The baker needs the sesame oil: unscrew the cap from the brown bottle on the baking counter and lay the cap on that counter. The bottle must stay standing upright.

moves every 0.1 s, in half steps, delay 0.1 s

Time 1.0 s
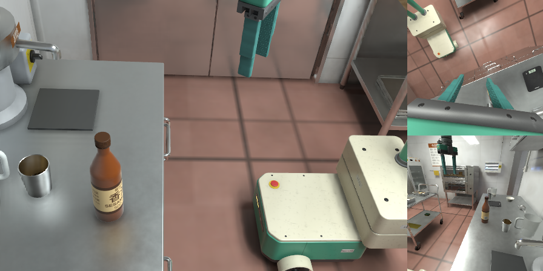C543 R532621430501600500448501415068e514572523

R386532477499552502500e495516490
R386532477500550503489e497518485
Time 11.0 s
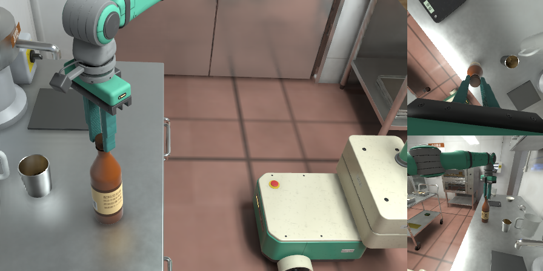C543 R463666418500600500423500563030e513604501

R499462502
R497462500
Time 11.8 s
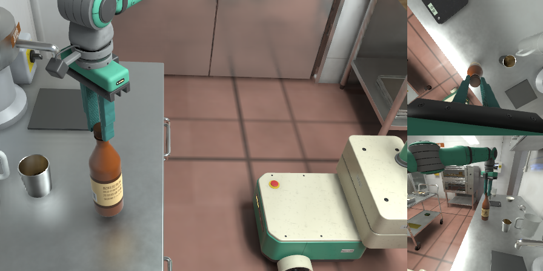C543 R463659418500600500423500563030e514601500

R500526500
R502522501
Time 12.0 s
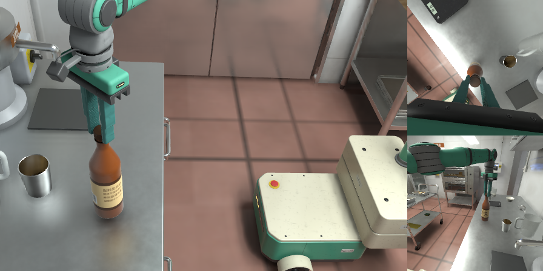C543 R463662418500600500422500563030e513602500

R502514501
R500512500500500500516
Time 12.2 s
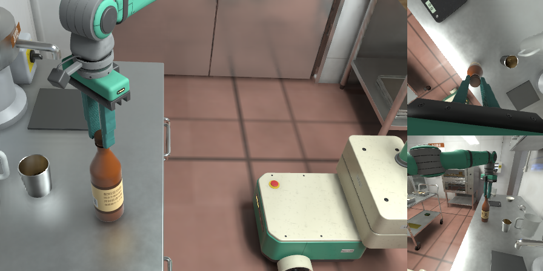C543 R463664418500600500422500563030e513604500

hold
R500502500
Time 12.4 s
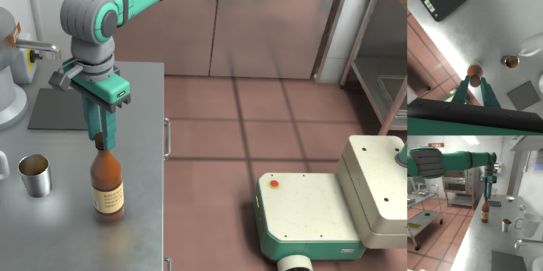C543 R463666418500600500422500563046e513605501

hold
R500502500500508500500e500494503
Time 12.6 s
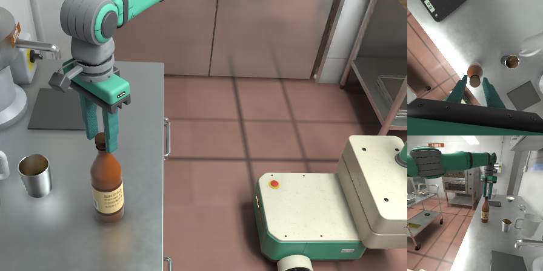C543 R463666418500600500422500563046e513605501

R500502500500546500500e500492503
R500500500500586500500e500496500
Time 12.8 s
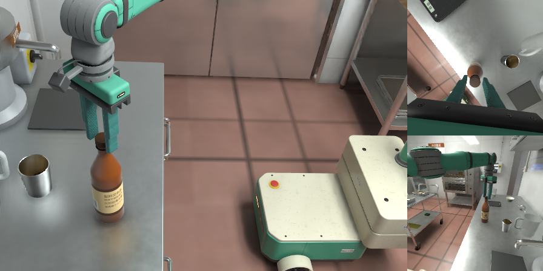C543 R463666418500600500424500565046e513604501

R500498500500608500500e500498500
R500498500502612501500e500498500
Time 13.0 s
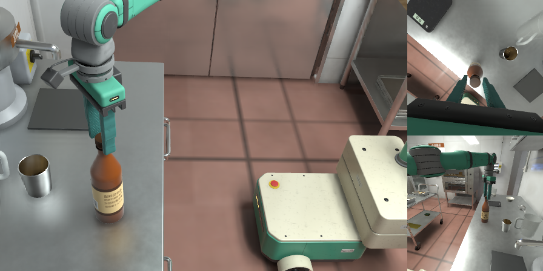C543 R463666418500600500447500585046e513604501

R499500502502612501500e500498500
R500500500500604500500e500498500
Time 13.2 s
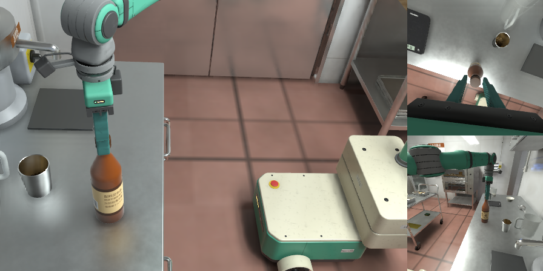C543 R463666418500600500486500599046e513604501

R500500500500566500500
R500500500500524500500
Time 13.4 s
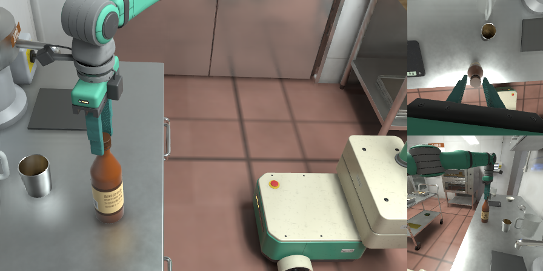C543 R463666418500600500525500597046e513604501

hold
R499500502500500500460
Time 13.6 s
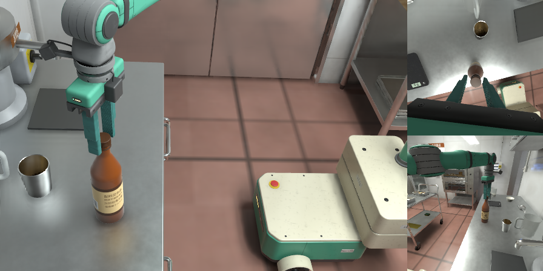C543 R463666418500600500535500594046e513604501

R500500500500500500460
R500500500500498500469
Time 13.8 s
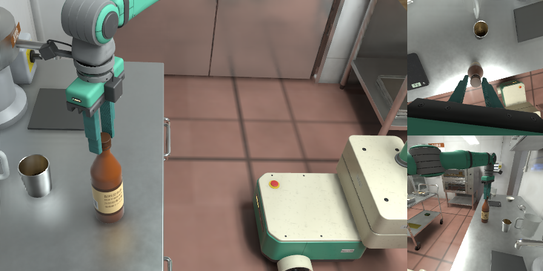C543 R463666418500600500535500594031e513604501

hold
R500500500500498500500
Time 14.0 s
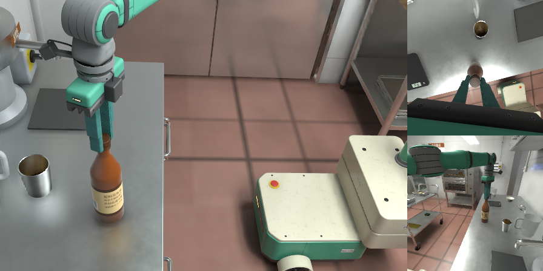C543 R463666418500600500535500594030e513604501

R500506500501486498500
R500512500501466498500
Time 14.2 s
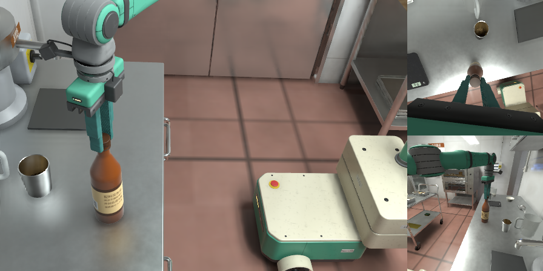C543 R463666418500600500534500594030e513604501

R502512501500438500500
R502512501500414500500e497504503
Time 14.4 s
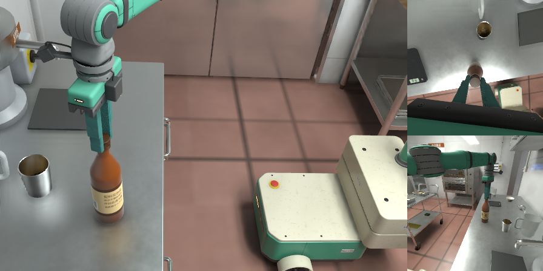C543 R463666418500600500523500597030e513604501

R500512500500402500500e500502500
R500512500501400498500e500506497
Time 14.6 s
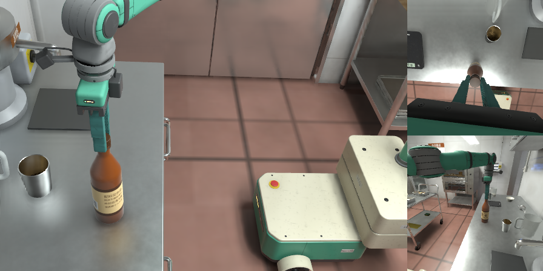C543 R463666418500600499493501600030e513604501

R502512501500400500500e498508499
R502510501500406500500e500506500
